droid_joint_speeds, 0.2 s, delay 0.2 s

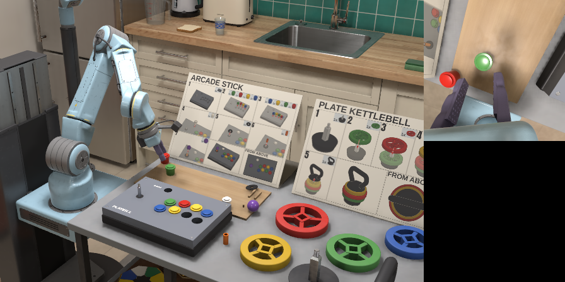R joints 87 -37 66 137 43 73 73, 387 84 84, 33 21 -92, 54 -84 0, 41. Torso joints 322. Camera 1314 -1195 912, -45 77 -44, 86 51 1

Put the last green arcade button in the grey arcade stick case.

[0.31, -0.04, 0.49, 0.10, 0.44, -0.23, -0.15, 0.44, 0.000]
